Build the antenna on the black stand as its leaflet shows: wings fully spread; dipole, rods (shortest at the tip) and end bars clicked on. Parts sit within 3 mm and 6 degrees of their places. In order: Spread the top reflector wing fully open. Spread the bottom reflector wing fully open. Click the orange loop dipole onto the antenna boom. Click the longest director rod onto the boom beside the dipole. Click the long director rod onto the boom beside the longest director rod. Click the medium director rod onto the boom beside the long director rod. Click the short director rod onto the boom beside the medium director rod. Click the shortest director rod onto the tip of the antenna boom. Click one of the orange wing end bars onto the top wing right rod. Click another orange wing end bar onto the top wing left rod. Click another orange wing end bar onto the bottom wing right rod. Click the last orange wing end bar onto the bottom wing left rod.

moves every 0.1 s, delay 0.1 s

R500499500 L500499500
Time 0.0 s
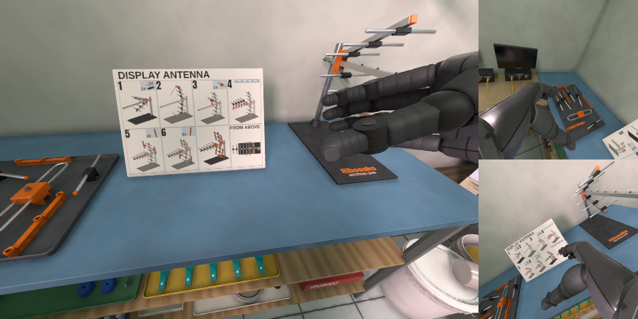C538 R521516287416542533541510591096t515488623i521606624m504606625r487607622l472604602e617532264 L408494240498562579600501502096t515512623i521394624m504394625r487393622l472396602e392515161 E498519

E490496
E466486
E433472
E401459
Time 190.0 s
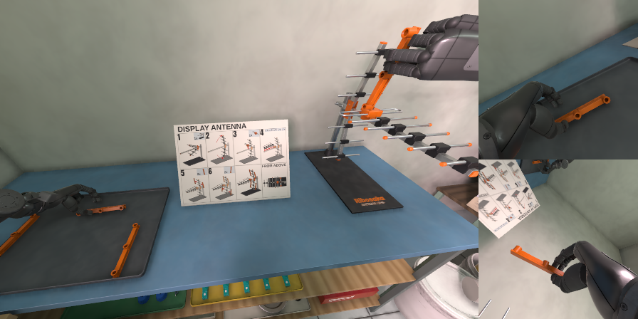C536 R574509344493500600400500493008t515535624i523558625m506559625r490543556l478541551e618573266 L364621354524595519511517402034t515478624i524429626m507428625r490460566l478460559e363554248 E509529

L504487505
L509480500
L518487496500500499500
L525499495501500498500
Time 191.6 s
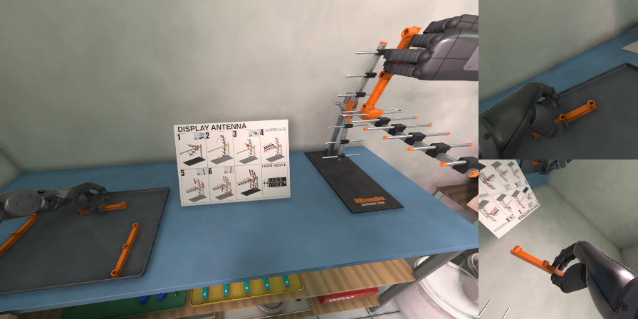C536 R574509344493500600400500493008t515535624i523558625m506559625r490543556l478541551e618573266 L371621357523595520515517403034t515478624i524429626m507428625r490460566l478460559e363555249 E509529

L499493507
L500495508
L499497509
L499498508499499501500t500497500i500503500m500503500
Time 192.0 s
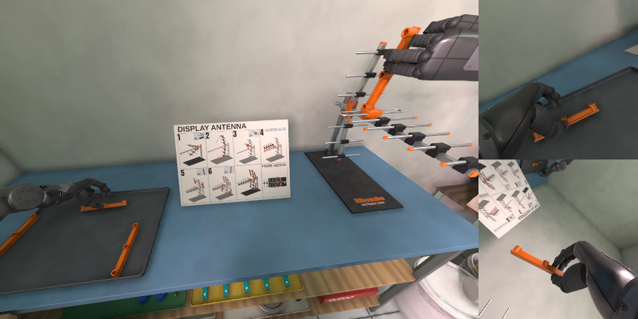C536 R574509344493500600400500493008t515535624i523558625m506559625r490543556l478541551e618573266 L370620361523595520515517403034t515478624i524429626m507428625r490460566l478460559e363558252 E509529

L495499501494499505500i500502500m500501500
L491500493490499509500t500492499i499505499m499504499r500500499l501500499
L489499489488499511500t500487497i499508498m499507498r500500497l501500497
L490498489488499510500t501484496i499509498m500509498
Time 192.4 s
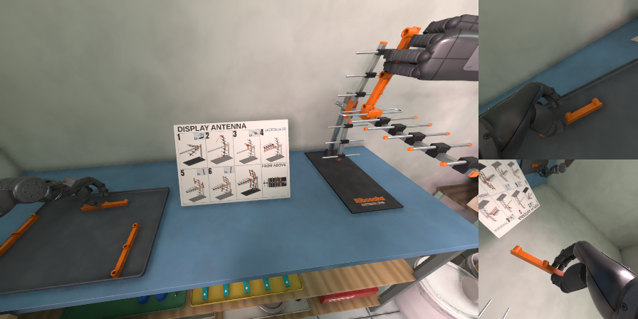C536 R574509344493500600400500493008t515535624i523558625m506559625r490543556l478541551e618573266 L367620359514598510515508401024t515472624i523434625m506432625r490460565l479460558e364560253 E509529

L493498493492499506500t499504501i500498501m500500501r500500502l500501502
Lr500500502l500501502
L501499499500500501500i501494501r500500502
Lt500504501l500500501
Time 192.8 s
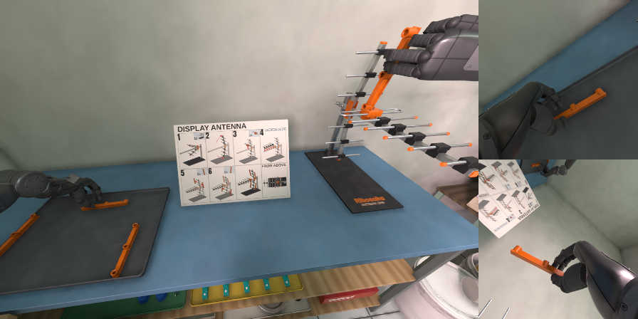C536 R574509344493500600400500493008t515535624i523558625m506559625r490543556l478541551e618573266 L364620357507600501516500401022t515471624i523434625m506434625r490460565l479461559e364562255 E509529

hold
hold
L499502498500500501500
L498507497t500496500i500502500m500503500
L499509497500500501500t500494500i500504500m500505500
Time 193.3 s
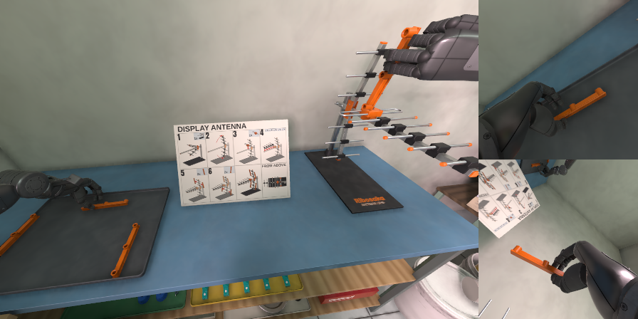C536 R574509344493500600400500493008t515535624i523558625m506559625r490543556l478541551e618573266 L364621356506600501516500401025t515473624i524433625m506433625r490460566l479461560e364562254 E509529

L501507498t500494500i500504500
L502504499t500495500i500504500m500505500
Lt500495500i500504500m500505500
Li500505500m500505500
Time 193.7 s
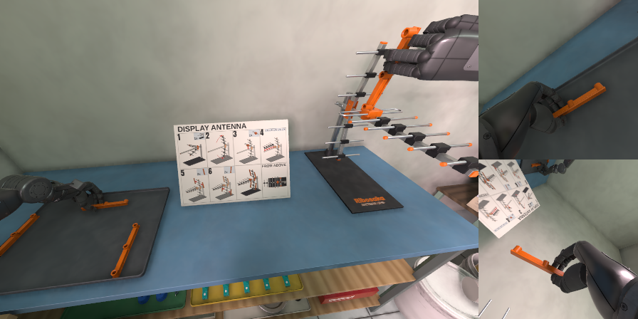C536 R574509344493500600400500493008t515535624i523558625m506559625r490543556l478541551e618573266 L363624356505600501516500401013t515467625i524438625m506439625r490460566l479461560e364562255 E509529

Lt500499500i500505500m500502500
Lt500496499i500501500m500502499
L501498498t501489497i499503499m500505498r500499499l500499499
L500487498t502483494i498505498m500507497r500500497l501500497
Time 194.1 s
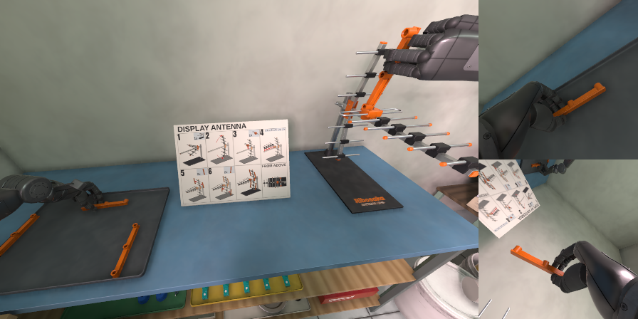C536 R574509344493500600400499493008t515535624i523558625m506559625r490543556l478541551e618573266 L363624356505600501516500401010t515466625i524440626m506440626r491460565l479461560e364562255 E509529

L501472498t502482493i498507497m500509496l501500497
L507459496501501500500t502482494i499509497m500510496r500500497l501500497
L514454492502502500500t501483494r500500497l501500497
L524457485503504501500m499510496
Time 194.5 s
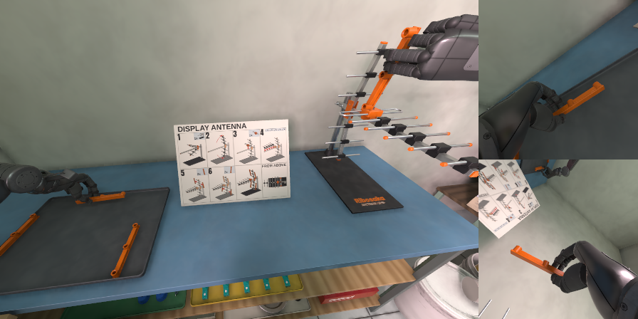C536 R574509344493500600400500493008t515535624i523558625m506559625r490543556l478541551e618573266 L365612355505600502515501401008t515463624i524440625m507441626r491460562l479461556e364558252 E509529

L532462481505506501500r499500497l500500498
L536467479505507501500e499476478
L538468479505507501500r500499497l500499498e500481478
L540469481505507500500
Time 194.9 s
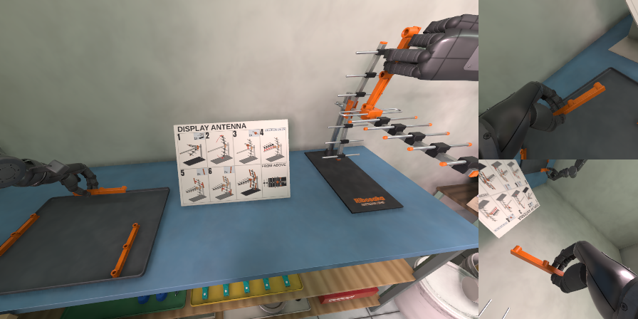C536 R574509344493500600400500493008t515535624i523558625m506559625r490543556l478541551e618573266 L381594346503600509504509401007t515464624i524440625m506441626r490460558l479460553e363545241 E509529

Rt501514495i499493498m500492496 L542472483506508500500
L546474486507509501500r499499499l500499499
L547477488506509501500
L548480491507510501500
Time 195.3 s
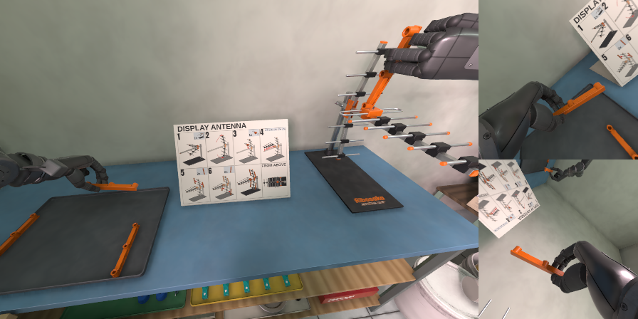C536 R574509344493500600400499493008t514535624i523558625m506559625r490543556l478541551e618573266 L398584341503598517493518402007t515464624i524440625m506441626r490459557l479459552e363541236 E509529

L550483494508510501500r500498499l500499499
L550486496507510501500
L550488498507511502500
L550489499508511502500
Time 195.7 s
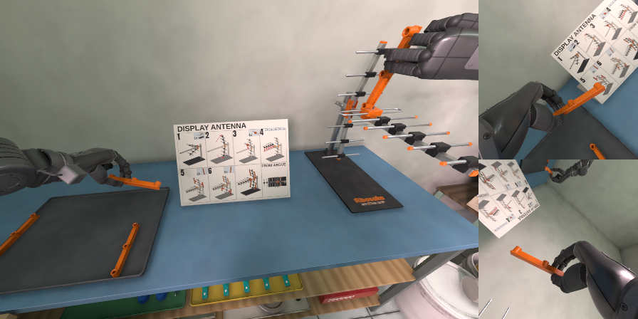C536 R574509344493500600400499493008t514535624i523558625m506559625r490543556l478541551e618573266 L422576339504596529476529407007t515464624i524440625m506441626r490457556l478458551e362547243 E509529

L551489499509511501500
L551489499509511501500
L552489498508511502500e514539548
L551489499508511502500
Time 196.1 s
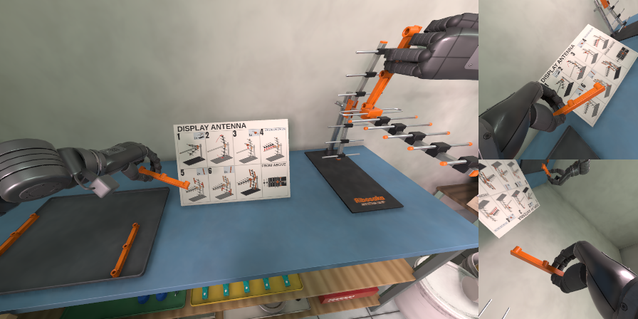C536 R574509344493500600400499493008t514535624i523558625m506559625r490543556l478541551e618573266 L442573339507592539462539416007t515464624i524440625m506441626r490457556l478458551e364560256 E509529

L552488499508511502500
L550489498508511501500
L549489498508511501500
L539492498507508501500
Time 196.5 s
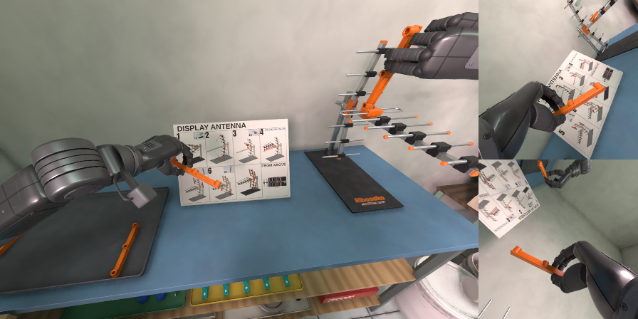C536 R574509344493500600400499493008t514535624i523558625m506559625r490543556l478541551e618573266 L466567339513586549447548430007t515464624i524441625m506441626r490457556l478458551e379574282 E509529

L529494498505506501500
L514496498
L504497499501501500500
hold
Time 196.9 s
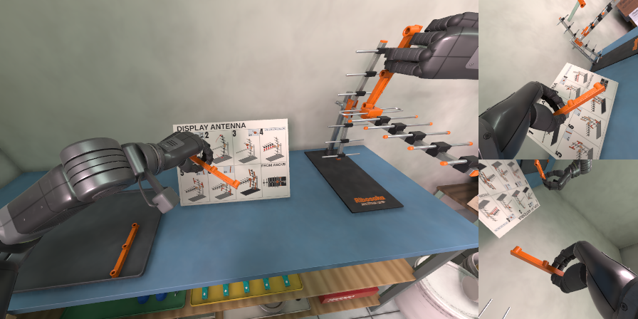C536 R574509343493500600400499493008t514535624i523558625m506559625r490543556l478541551e618573266 L474565338515584552443550435007t515464624i524441625m506441626r490457556l478458551e385576289 E509529

hold
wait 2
L499500499
R499499499 L498501499
hold
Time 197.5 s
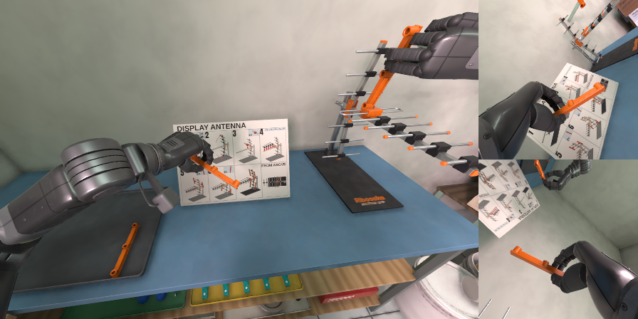C536 R574509344493500600400499493008t514535624i523558625m506559625r490543556l478541551e618573266 L474566339515584552443550435007t515464624i524441625m506441626r490457556l478458551e385576288 E509529

hold
hold
hold
B502494501
B504485502
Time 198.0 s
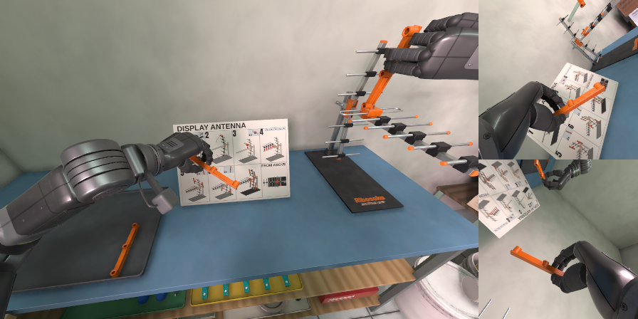C536 R574509344493500600400500493008t514535624i523558625m506559625r490543556l478541551e619573266 L474566339515584552443551435007t515464624i524441625m506441626r490457556l478458551e386576288 E509529

B507474503
R506500499 B511464504
B514455505
B515448506
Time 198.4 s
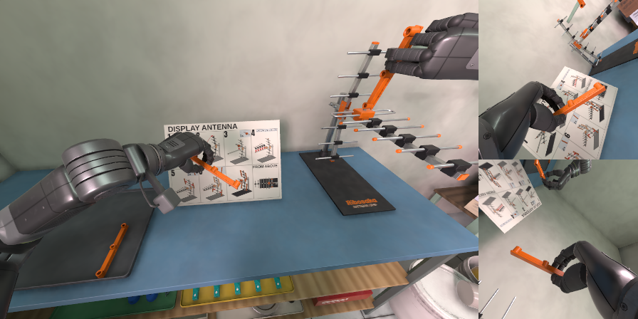C536 R575509344493500600400500493008t515535624i523558625m506559625r490543556l478541551e616573265 L475566339515584552443551436007t515464624i524441625m506441626r490457556l478458551e384576289 E509529

B517443507
B518439508
B519437508
B519438508
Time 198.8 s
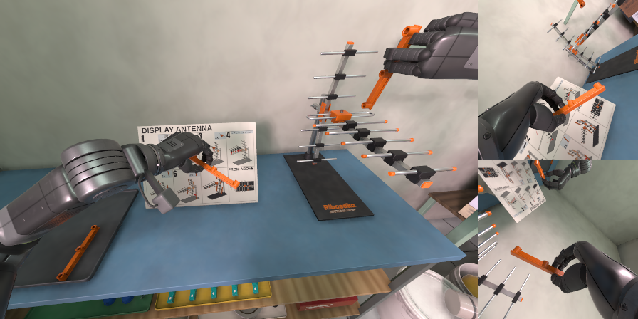C536 R574509344493500600400500493008t515535624i523558625m506559625r490543556l478541551e614573265 L474566339515584552443550435007t515464624i524441625m506441626r490457556l478458551e381576288 E509529

B518440507
B516444507
B514450506
B513458505
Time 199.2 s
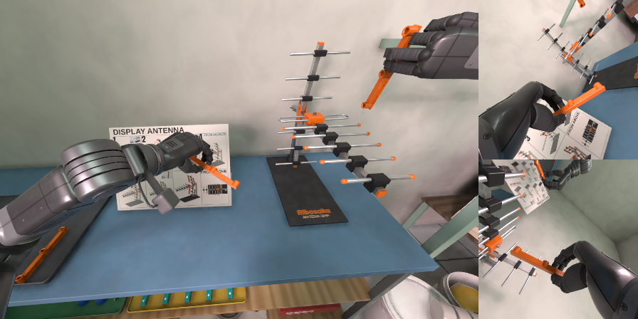C536 R574509344493500600400499493008t514535624i523558625m506559625r490543556l478541551e614573265 L474566338514584552442550435007t515464624i524441625m506441626r490457556l478458551e381576288 E509529

B511466504
B507476503
Lt502484494 B504486502
hold
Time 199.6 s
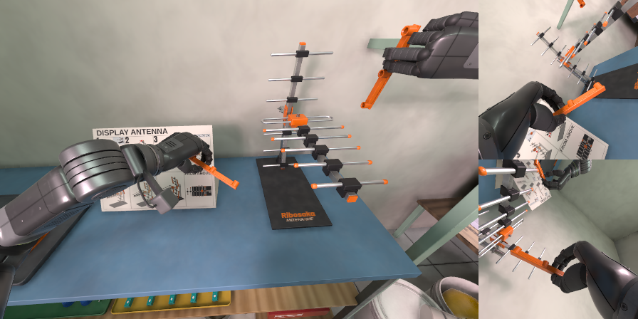C536 R573509344493500600400499493008t514535624i523558625m506559625r490543556l478541551e615572265 L473566338514584552442550435007t515464624i524441625m506441626r490457556l478458551e382576287 E509529

hold
hold
hold
hold
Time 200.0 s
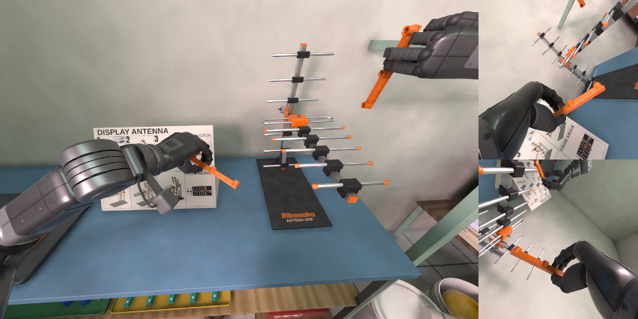C536 R574509344493500600400500493008t514535624i523558625m506559625r490543556l478541551e618573266 L474566339515584552443550435008t515464624i524441625m506441626r490457556l478458551e385576288 E509529

hold
hold
L499499499
hold
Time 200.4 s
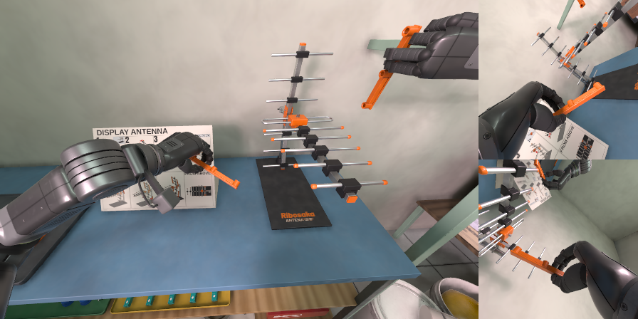C536 R574509344493500600400499493008t514535624i523558625m506559625r490543556l478541551e617573266 L474566339515584552443550435008t515464624i524441625m506441626r490457556l478458551e384576288 E509529

hold
R499501511499501500500 L503494502504501503500
R499503525 L506489505508502506500
R498506537499502501500t502514495i499493497m500493496 L508485509511503509500
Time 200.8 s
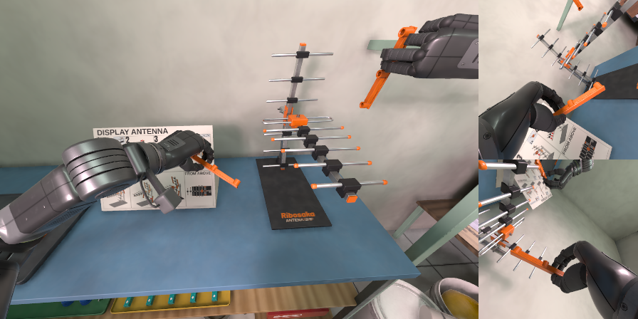C536 R574509347493501600400499493008t514535624i523558625m506559625r490543556l478541551e617572267 L475564340513582556440551438008t515464624i524441625m506441626r490457556l478458551e385576289 E509529

R499508544498503501500 L509483511513504511500
R500509546498503501500 L510482511514504512500
R501511546499503500500 L510481510514504512500
R503512544500503500500 L509482510514505512500
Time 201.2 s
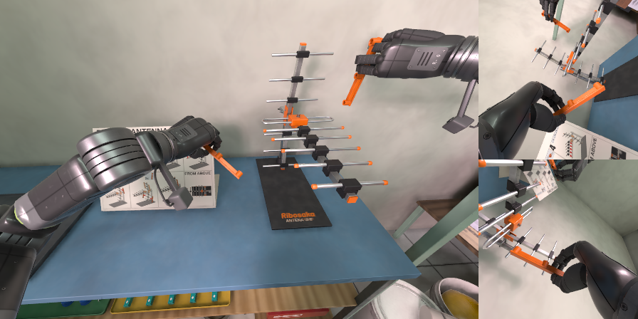C536 R574514367497504600400498497008t515535624i524558625m507559624r490543556l478541551e610571275 L479557345503571570428551452008t515464624i524441625m506441626r490457556l478458551e391573295 E509529

R505513544500503500500 L510483510514505512500
R504512546 L510482511515504512500
R502510545500500500500 L511482512515504512500
R499505536501498500500 L511483513514504512500
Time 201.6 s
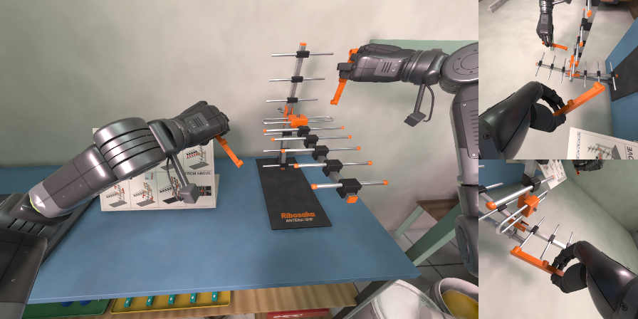C536 R576520390499505600400498499008t515535624i524558625m507559624r490543556l478541551e598565285 L484548352496552585415544469008t515464624i524441625m506441626r490457556l478458551e396569300 E509529

R497501525501497500500 L512482513514504512500
R498499512 L513481514514504512500
L513482515514504512500
L515482517514504512500
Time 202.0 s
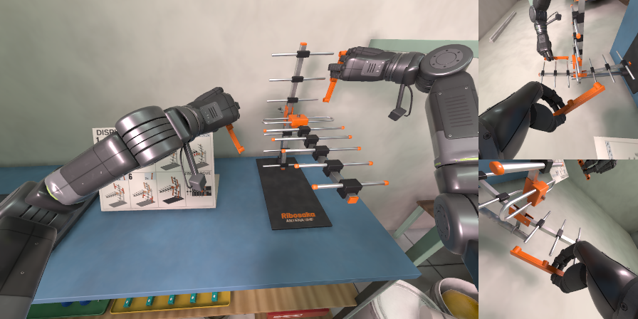C536 R575521397496504600400498496008t515535624i524558625m507559624r490543556l478541551e593560289 L489540359493532594407532482008t515464624i524441625m506441626r490457556l478458551e401565303 E509529

L517481520515504512500
L520481523514503512500
L523480525514503512500
L527479530515502513500
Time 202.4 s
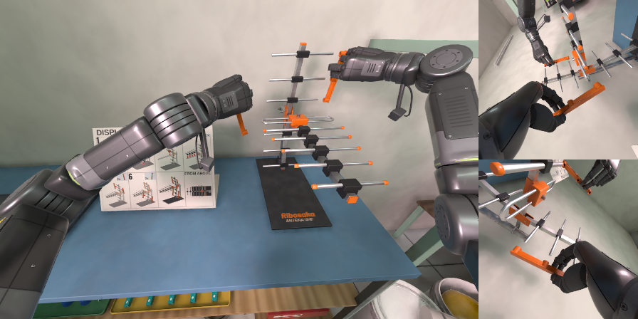C536 R575521397497504600400498497008t515535624i524558625m507559624r490543556l478541551e593560289 L497532368494513599402519491008t515464624i524441625m506441626r490457556l478458551e406562306 E509529

L530480534514502512500e528483512
L531480537513503511500
L529482537512504510500
L522488532507506507500
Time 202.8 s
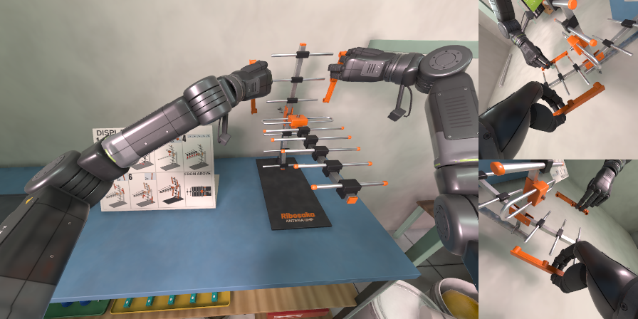C536 R575521397497504600400498497008t515535624i524558625m507559624r490543556l478541551e593561289 L510523384497492600400502497008t515464624i524441625m506441626r490457556l478458551e418555312 E509529

L513493524503507503500
L504496512501505500500
L500498503
hold
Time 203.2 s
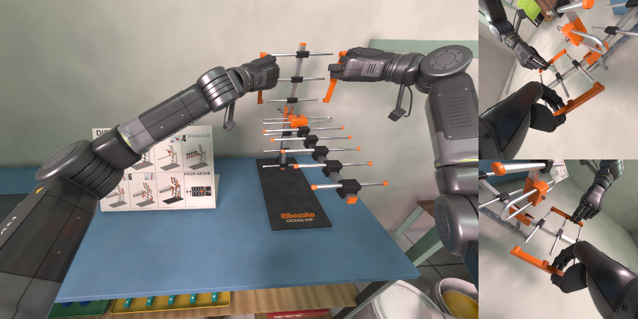C536 R575521397497504600400498497008t515535624i524558625m507559624r490543556l478541551e593561288 L515521393504487599400497504008t515464624i524441625m506441626r490457556l478458551e424550313 E509529

hold
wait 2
R498498499
hold
hold
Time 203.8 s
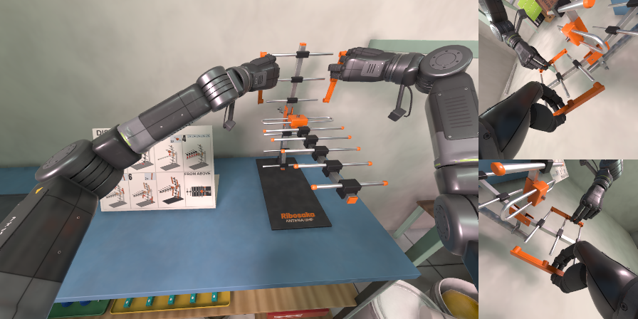C536 R575521397497504600400498497008t515535624i524558625m507559624r490543556l478541551e593561288 L516520393505487599400497504008t515464624i524441625m506441626r490457556l478458551e424550313 E509529

hold
R495498498 L505499500499495501500
R491498498501500500500 L510499500498490501500t501484495i498509497
R490498498 L510499499499493500500
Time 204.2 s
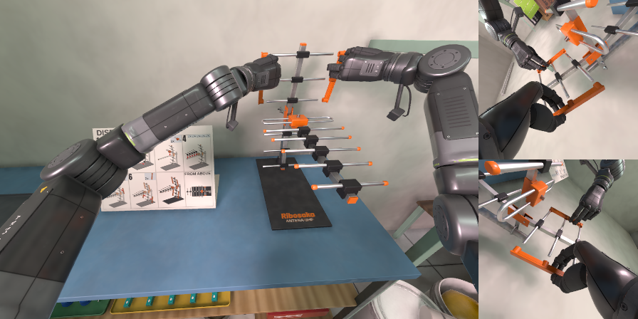C536 R573521397496504600400498497008t515535624i524558625m507559624r490543556l478541551e592561289 L518521393498489599400496497008t515464624i524441625m506441626r490457556l478458551e429550314 E509529

R491498498501499500500 L507499499
R491498498 L505499499
R492498498 L505498499
R493498498 L506499499
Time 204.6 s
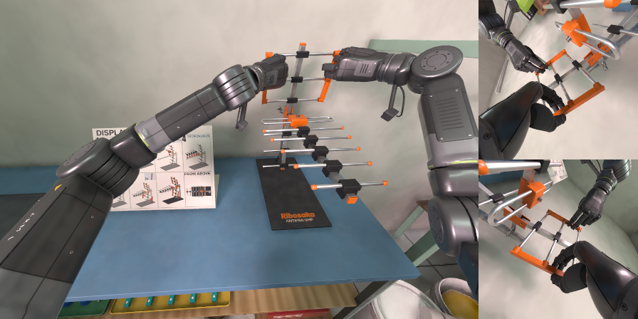C536 R570521397496503600400498496008t515535624i524558625m507559624r490543556l478541551e591562289 L521521393496489599400497495008t515465625i524441625m506442625r490457556l478458551e433550315 E509529

R493499498 L506499499
R491499498 L504499499
R491498498t503514495m499493497
R494499499 L499498499500500500500
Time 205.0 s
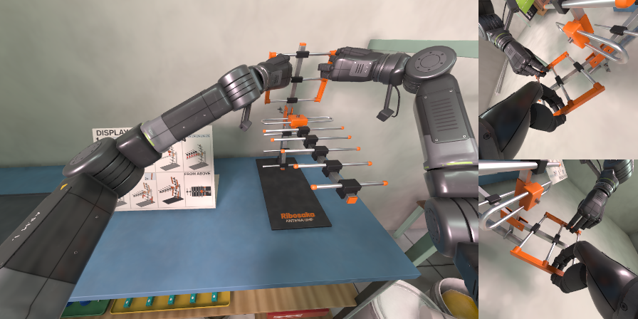C536 R567521396496503600400498496008t515535624i524558625m507559624r490543556l478541551e591563289 L522521394495489599400496495008t515465625i524441625m506442625r490457556l478458551e434550315 E509529

R497499499
hold
hold
R493499497t504526489i498488495m499488494r500500501l501500501 L505499497t502471487i498513494m499513493r500500501l500500501
R488499495t506539478i496481491m499481490 L511499496t505457476i496520490m498520488
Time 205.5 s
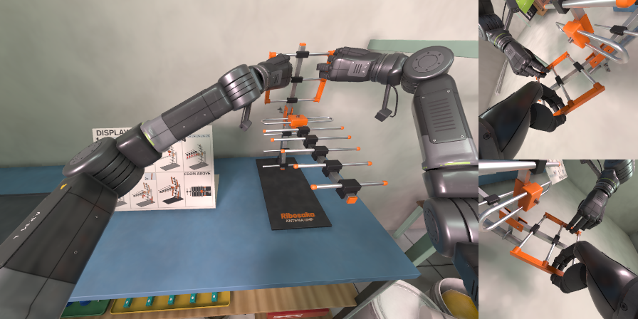C536 R566521397496503600400498496008t515535624i524558624m506558624r490543556l478541551e590563289 L522521394495489599400496495007t515465625i524442625m506442625r490457556l478458551e435550315 E509529

R485498494t507543475i496481491m499482490 L515499494t506454472i496520490m498520488
R482497493t508545473m500484491 L518499493t507452471m498517490r500500499
R481496492i501484492m501485490r500500499 L520498492m498517489
R480497493t508549472m500487491l500500499 L521498491t508448470m498515490l500500499
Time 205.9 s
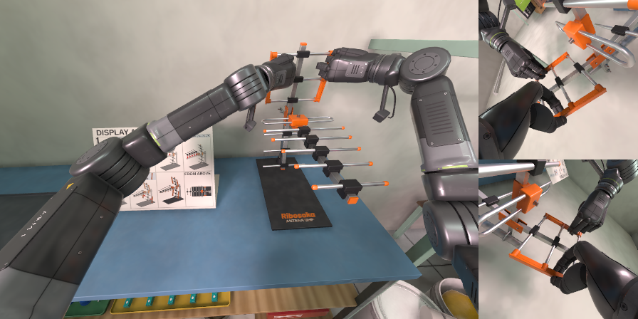C536 R565521396498503600400498498007t514529625i518551622m506551622r490543557l478542552e591565289 L525521393493489599400496492006t515471626i519449622m506450622r490457556l478458551e438550315 E509529

R481498493m498489493 L520498492
R485498495i495494497m498492495 L517498493t507444469m500510493
R491497497t508554471i496496498r500501500 L507499494i501509496
R498498499i497495497m498493496 L498499497i501508496
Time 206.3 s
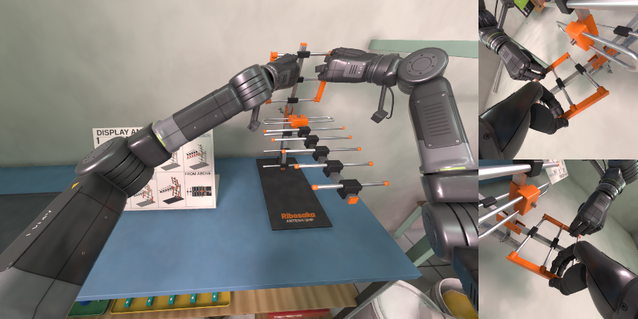C536 R564521395498503600400498498007t514525626i522546620m507547619r490543556l478542551e591565289 L526521393492489599400496492006t516475626i519454620m505454620r490457556l478458551e439550315 E509529

R503498501i498492495 L493498499
R507498502t508551472i498489494m498489493 L490498500t507446470i502512493m500512492
R506497502t508548474i498485492m500486491 L492498500t507450472i502516492m500516490
R504496501501501500500t508545475i501482491 Lt506453473i501520490m500519488
